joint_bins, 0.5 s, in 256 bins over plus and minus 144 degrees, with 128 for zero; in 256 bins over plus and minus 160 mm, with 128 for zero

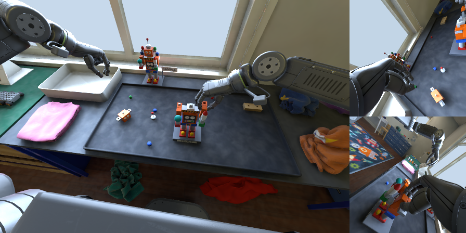R joints 95 49 -92 111 122 -49 -40, 440 -47 219, -1 20 -98, -2 98 20, 13, tips 13 25 104, 20 51 105, 6 51 106, -8 35 47, -18 35 43. L joints 118 77 -102 108 99 -65 2, 495 321 281, 0 0 -100, -87 49 0, 6, tips 13 -30 105, 20 -48 106, 5 -49 105, -8 -34 56, -18 -33 50. Torso joints 611. Base. Camera 128 11 554, 61 9 -79, 14 -99 0

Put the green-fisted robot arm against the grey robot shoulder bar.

129 125 127 125 128 124 128 0 128 128 128 128 128 128 128 128 128 128 128 128 128 128 128 128 128 128 128 128 128 128 17 128 128 128 128 128 128 128 128 128 128 128 128 128 128 128 128 128 128 128
